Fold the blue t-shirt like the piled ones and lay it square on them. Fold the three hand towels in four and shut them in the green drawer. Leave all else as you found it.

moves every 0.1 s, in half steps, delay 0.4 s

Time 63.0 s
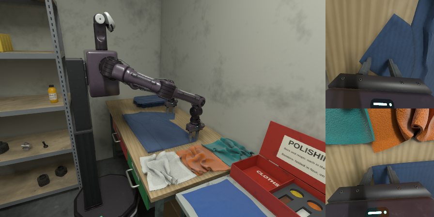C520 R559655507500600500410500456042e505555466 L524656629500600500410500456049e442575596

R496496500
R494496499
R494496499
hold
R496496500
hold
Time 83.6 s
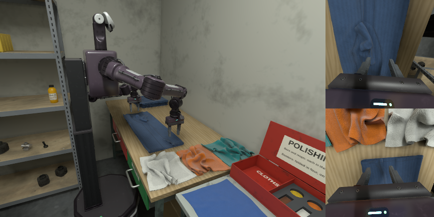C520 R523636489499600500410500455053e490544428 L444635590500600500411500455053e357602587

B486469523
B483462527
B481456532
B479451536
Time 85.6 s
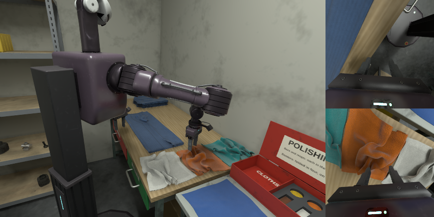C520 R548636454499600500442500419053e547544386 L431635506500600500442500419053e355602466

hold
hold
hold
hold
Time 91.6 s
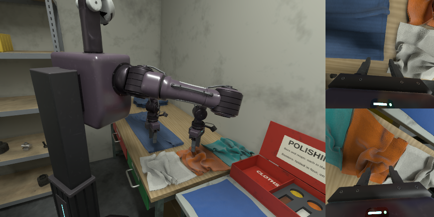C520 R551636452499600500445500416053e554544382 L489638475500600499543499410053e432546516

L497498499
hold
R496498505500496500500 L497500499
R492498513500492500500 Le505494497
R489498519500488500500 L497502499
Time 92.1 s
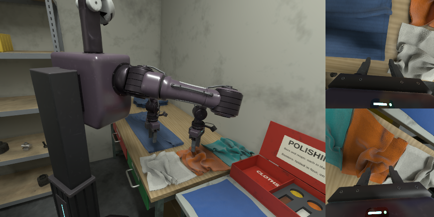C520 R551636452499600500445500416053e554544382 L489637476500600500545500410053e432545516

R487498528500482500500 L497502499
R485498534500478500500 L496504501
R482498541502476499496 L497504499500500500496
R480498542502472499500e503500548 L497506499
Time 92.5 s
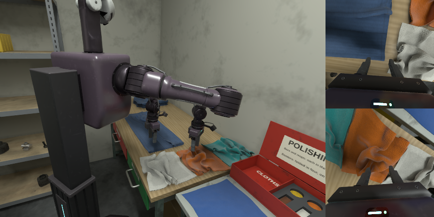C520 R550636454499600500449500414053e554544384 L489638476500600500545500410053e432545515

R481498544499470498494e504492553 L496506498500500500494
R481496544499470498500e501496555 L496506498
R478498543500470500500e498496552 L497506499
R478500543500470500500e496498548 L497506499
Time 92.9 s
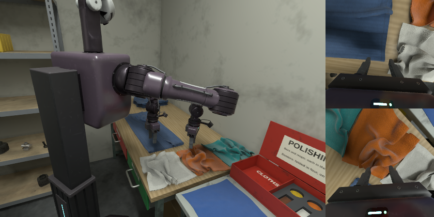C520 R547636462499600500464500407053e555546391 L489639476500600500545500410053e432545515

R482498541502472499496e495498549 L497506499500500500496
R481498539502472499500e494496545 L497506499
R481500539500472500500 L497508499
R478504543500474500500 L499508498
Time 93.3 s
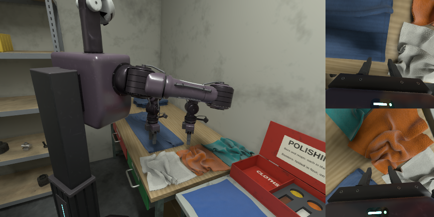C520 R543636472500600500487500401047e555545402 L489641476500600500545500410047e433546515

R478508543500476500500 L497508499
R478512543500476500500 L496508498
R480514542502476499496 L496508498500500500497
R481516537502476499500 L497508499
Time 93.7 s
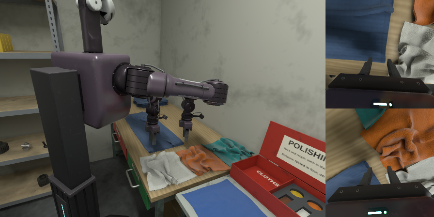C520 R539636481500600500508500400043e554544411 L489642476499600500545500411043e433547515

R484516530500478500495 L497510499500500500495
R485518524500478500500 L497510499
R489518519500480500500 L497510499
R492518510500488500500 L497512499
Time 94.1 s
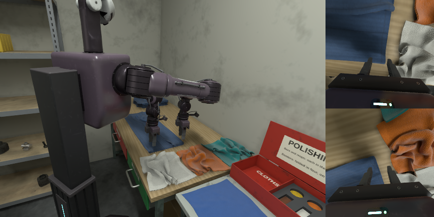C520 R535640490500600500526500404043e550546422 L489644475499600500545500411043e433548514

R494520506502494499500 L497514499
R496522505 L497514499
R495520503500498500500 L497514499
R495520503500498500500 L497514499e503500498
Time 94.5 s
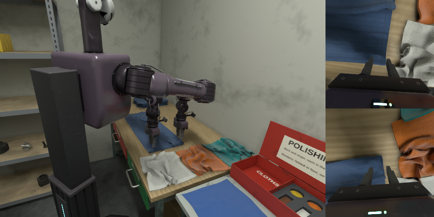C520 R533644496500600500541500409038e547547428 L489647476499600500545500410038e433549514

R495520503500498500500 L497512499
R496516501 L497510499
R497512499 L497508499
R497508499502498499500 L499504498
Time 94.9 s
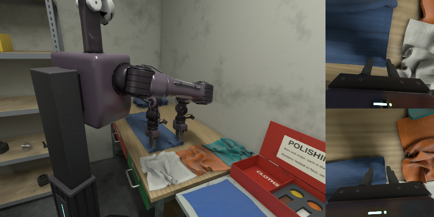C520 R532649497500600500543500410038e545549430 L489651475499600500545500411038e433551513

R497504499 L499502498
R498500497500500500500
hold
R497498499
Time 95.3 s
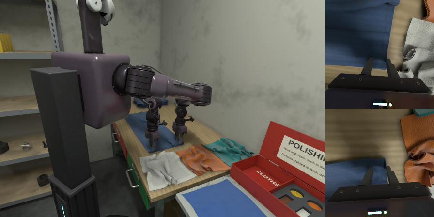C520 R532653497500600500544500410038e544552431 L489653476499600500545500411038e434552512

hold
hold
hold
L496496498
hold
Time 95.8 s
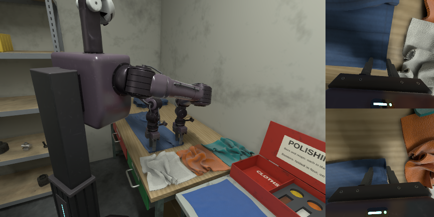C520 R532653497500600500544500410038e544552431 L489653475499600500545500411038e434552512

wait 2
R497498502 L495500503
R492502510 L491504508
R492504513 L492506510
R493504507 L494506506
R496504501 L497504502
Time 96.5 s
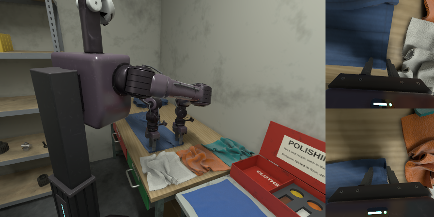C520 R532653497500600500544500410038e544552431 L489653475499600500545500411038e434552512

R498504497 L497504499
R499504498 L498504497
R499502498
R497502499 L497502499
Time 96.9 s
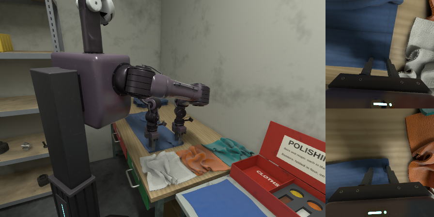C520 R531654499500600500544500410038e543553433 L488654477499600500545500411038e433552513

R497502499
R497504499 L497502499
L497504499
R497502499 L497504499
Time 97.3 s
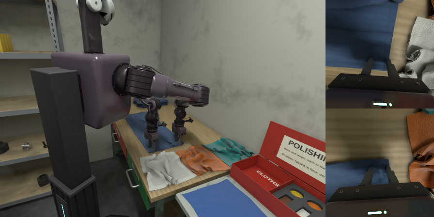C520 R531656499500600500544500410038e543553433 L488655477499600500545500411038e433553513

R497504499 L497504499
hold
L497504499
hold
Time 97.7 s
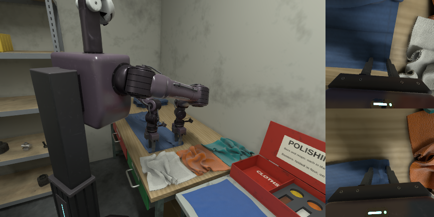C520 R531656499500600500544500410038e542554434 L488656477499600500545500411038e433553513

hold
R497506499 L497506499
hold
R498504497500500500495 L497504499500500500495
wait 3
R497506499
hold
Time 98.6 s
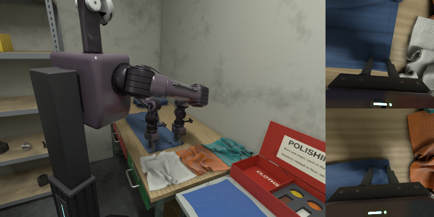C520 R531656499500600501544501410038e542554434 L488656477500600500545500410038e433553513

R498506497499500498497 L496504501502500499497
hold
R498504497
hold
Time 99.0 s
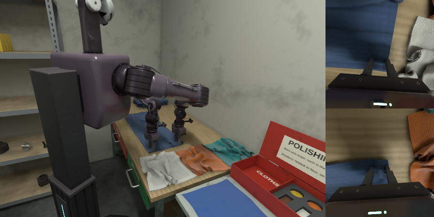C520 R531656499500600501544501410033e542554434 L488656477500600500545500410034e433553513

R499506496498500501496 L497504502500500500495
hold
L497504499
hold
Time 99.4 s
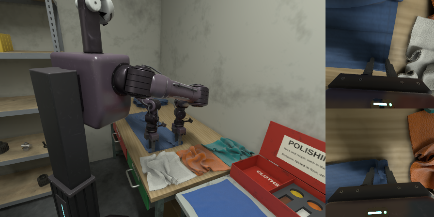C520 R531656499500600501544501410031e542554434 L488656477500600500544500410031e433553513

R499504496499500498496 L497504499501500502497
R499506496
L497506499
hold
R499506496497500499496 L496504501500500500496
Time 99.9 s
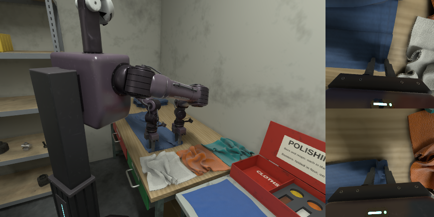C520 R531656499499600501544501410027e542554434 L488656477501600500544500410026e433553513

hold
hold
R498506494500500500500
R498506494500500500496 L497506499500500500496
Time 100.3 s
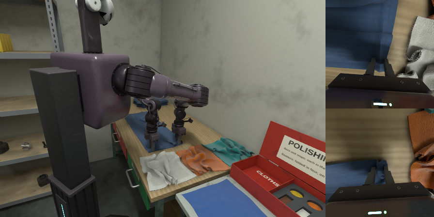C520 R531656499500600501544501410024e542554434 L488656477500600500544500410024e433553512

hold
hold
hold
R499506496497500499495 L497504499498498501495
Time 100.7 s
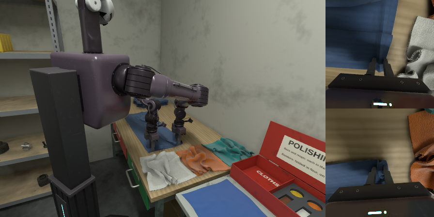C520 R531656499500600501544501410020e542554434 L488656477500600500544500410020e433553513

hold
L496506501
hold
R499506496499500498497 L496506501501500502497
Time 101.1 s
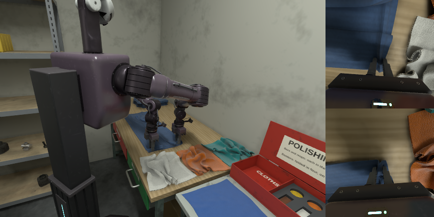C520 R531656499500600501544501410013e542554434 L488656477500600500544500410013e433553513

hold
R498506494500500500497 L497506499500500500497
hold
R499506496
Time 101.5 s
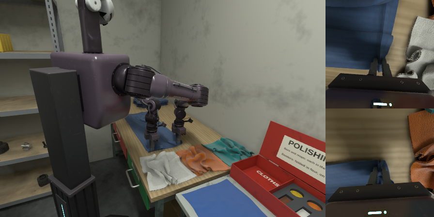C520 R531656500500600500544501410010e542554434 L488656477500600499545499411010e433553513

R499498498500500500500 L498500501
hold
hold
R497500499500500500506
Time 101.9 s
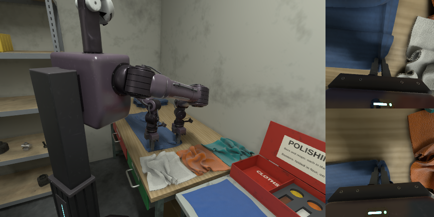C520 R531656499500600501544501410007e542554433 L488656477500600500544500410009e433553513

L497500499
hold
R497500499499500498495
hold
hold
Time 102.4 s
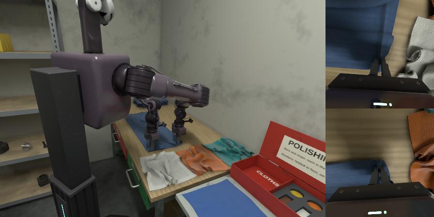C520 R531656499499600501544501410006e543554433 L488656477500600500544500410008e433553513

hold
hold
hold
hold
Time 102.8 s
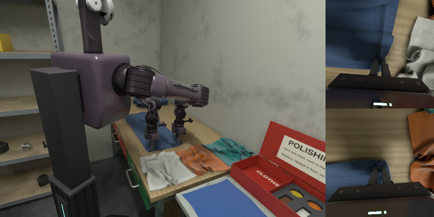C520 R531656499500600501544501410012e542554434 L488656477500600500544500410008e433553513

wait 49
R497496499 L497496499
R498490501 L497490502
R496480505 L494480506
R494470506 L493472507
R493462507 L491464508
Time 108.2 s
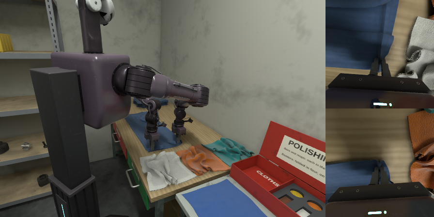C520 R531656499500600501544501410004e542554434 L488656477500600500544500410008e433553513

R494458509 L492460510
R494454509 L492456510
R494454509 L491456508
R493456507 L492456510
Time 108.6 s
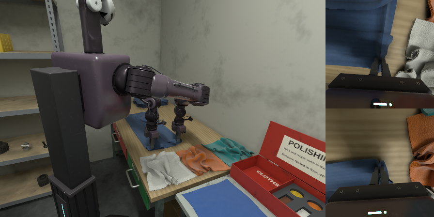C520 R531652500500600501544501410004e543552434 L487652478500600500545500410008e431551514

R493454507e499470513 L493456507
R494454506e497460517 L493456507502500499500e495470511
R494454506e495458518 L493456507e499456510
R494456506e495462518 L493454507e500452507
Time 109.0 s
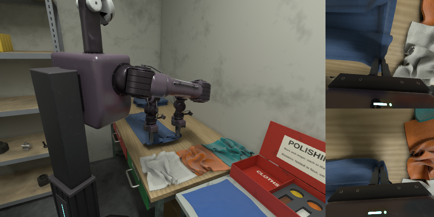C520 R530643503500600501544501410004e544548434 L486643480500600500545500410008e429547518

R494454506e494462513 L493456507e496458508
R494454506e494456513 L493456507e494458506
R496454505e494456513 L494456506e496448501
R493454504e492458513 L493456504e498446497
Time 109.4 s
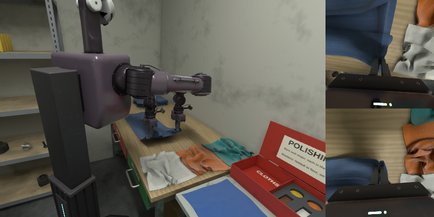C520 R529633504500600501544501410004e544540436 L485633482501600500545500410008e427539520

R493454504e489460512 L493454504e493450500
R496454505e487460513 L493454504e492458498
R496456505e486460512 L495456503e494456494
R497462502e487464509 L495462503e494456494
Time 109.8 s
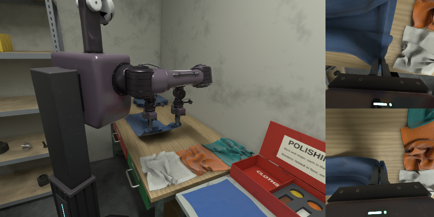C520 R529624506500600501544501410004e544531437 L484624484501600500544500410008e426529521

R496466501e488474508 L495468503e493468497
R497476499 L496476501
R497486499 L497484499
R497492499
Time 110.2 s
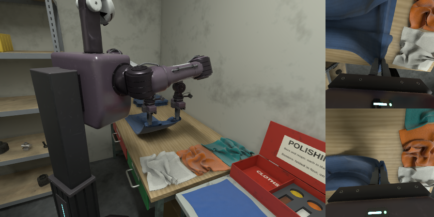C520 R528614507500600501544501410004e542521438 L484614485500600500544500410008e425518520

hold
hold
hold
hold
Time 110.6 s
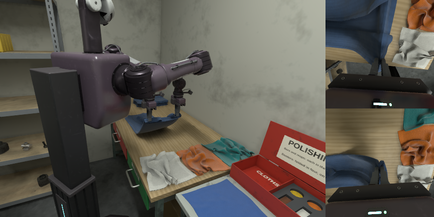C520 R528609508500600501544501410004e541517438 L483609486500600500544500410008e423513520

R499498498
hold
L497498499
R498498497
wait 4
B503505500
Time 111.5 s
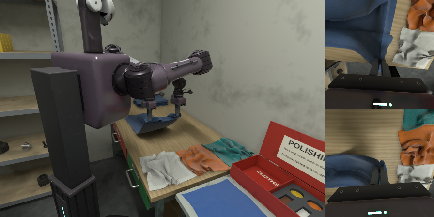C520 R528609508500600501544501410004e541517438 L483609486500600500544500410008e423513520

B508513500
B514523500
B519532500
B523541500
R495500503 B527547500
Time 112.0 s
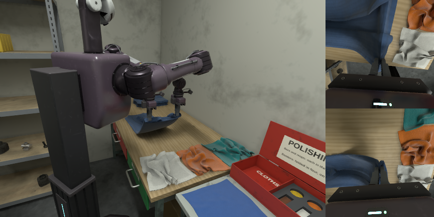C520 R527608508500600501544501410004e541517438 L483609486500600501544500410008e423513521

R498498497499500498500 B530551500
R499498496 B532554500
B533556500
B533557500
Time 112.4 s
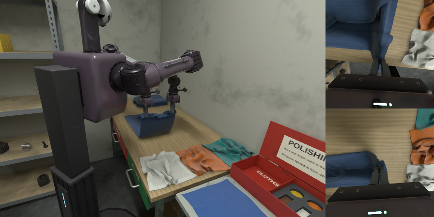C520 R519609525500600501544501410004e534517453 L475609503500600500545500410008e415513535

B532555500
B530552500
B527547500
B524541500
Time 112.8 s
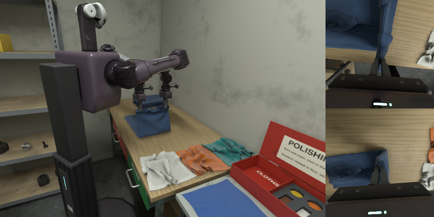C520 R507609549500600500544500410004e522517477 L462609528500600500544500410008e404513559

B520533500
B515525500
B509516500
B504507500
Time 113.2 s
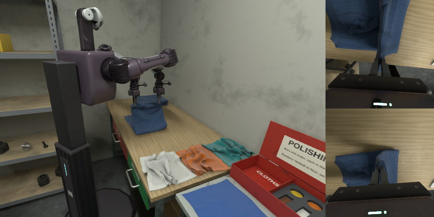C520 R495609573500600500544500410004e510517500 L450609551501600500544500410008e392513583

hold
hold
hold
hold
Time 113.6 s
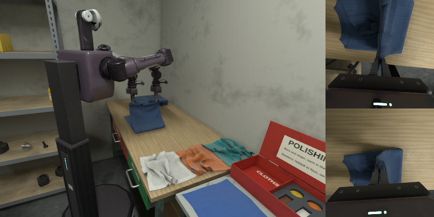C520 R490609583500600500544500410004e504517512 L445609562501600500544500410008e386513595

hold
hold
hold
hold
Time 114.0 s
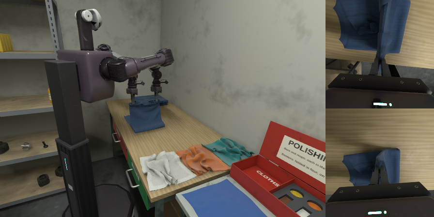C520 R490609582500600500544500410004e504517513 L446609560500600500544500410008e386513595

hold
hold
hold
hold
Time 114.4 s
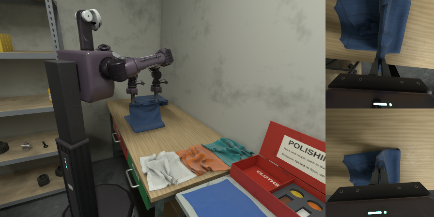C520 R490609583500600500544500410004e504517513 L446609561500600500544500410008e386513595

R495504503 L493504504
R491510508 L492510510
R488516518 L488518518
R485522524 L485524524
R483528528 L483528528
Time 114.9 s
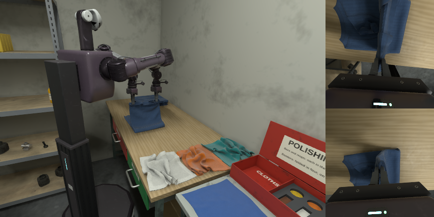C520 R490609583500600500544500410004e504517513 L446609561500600500544500410008e386513595

R482530531 L484528530
R482528531 L482530531
R483528528 L483530528
R483528528 L483530528
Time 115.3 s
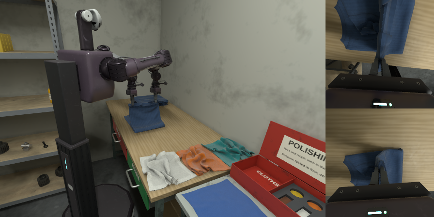C520 R488613586500600500544500410004e501519517 L444613565500600500544500410008e384515597

R483528528 L484528530
R483528528 L484528530
R483528528 L486528529e492512506
R485528527 L485528527e493510504
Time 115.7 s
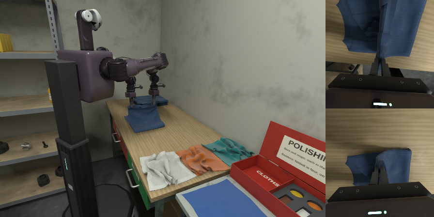C520 R485619593500600500544500410004e496524524 L441620572500600500544500410008e380519600

R485526524 L485526524500500500500
R488520518 L489520519
R492510510 L493512512
R497502502 L495504503
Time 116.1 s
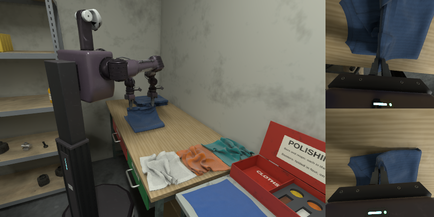C520 R481626600500600500544500410004e488529531 L437626578500600500544500410008e376522601

hold
hold
hold
hold
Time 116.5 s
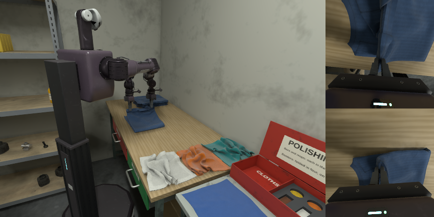C520 R479631605500600500544500410004e482533535 L435631583500600500544500410008e374524603

hold
R501500494 L501498497
hold
L501498497
hold
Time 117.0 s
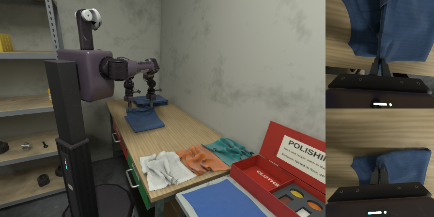C520 R479631605500600500544500410004e482533535 L435631583500600500544500410008e374524603

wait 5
R499498496 L499500496
R499498491 L500500493 B502501500
R499498488 L501498490 B503503500
R501498487 L499498488 B505504500
R499498484 L497500485 B506504500
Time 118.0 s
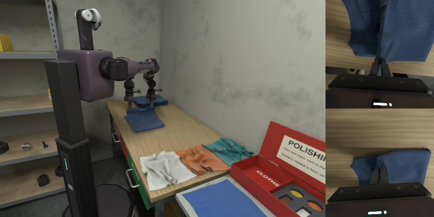C520 R479631605500600500544500410004e482533535 L435631583500600500544500410008e374524603

R498498479 L499500481 B507505500
R500498476 L502498477 B508507500
R501498473 L499498474 B509508500
R501498473 L499498474 B510508500
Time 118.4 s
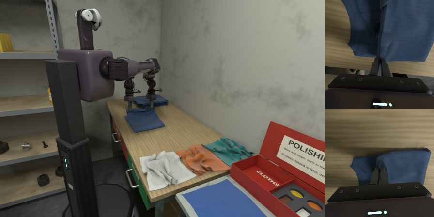C520 R479631605500600500544500410004e484533536 L436631583500600500544500410008e375524604

R500500471 L500498471 B510508500
R500498468 L502498470 B511509500
R501498466 L500500468 B512509499
R501498466 L499498467e519500489 B512510499
